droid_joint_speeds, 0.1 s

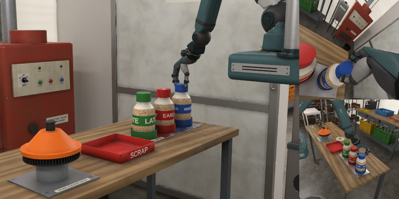R joints 17 36 123 -16 0, 550 -130 191, 1 0 -100, 96 -29 1, 49, tips 15 14 124, 21 78 125, 3 78 125. Torso joints 800. Camera -489 1267 430, 65 -74 -17, -75 -66 0

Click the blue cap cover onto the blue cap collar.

[0.00, 0.08, -0.03, -0.05, 0.00, 0.63, -0.020, -0.210, 0.060, 0.006, 0.131, 0.030, -0.005, 0.076, 0.016, 0.000]
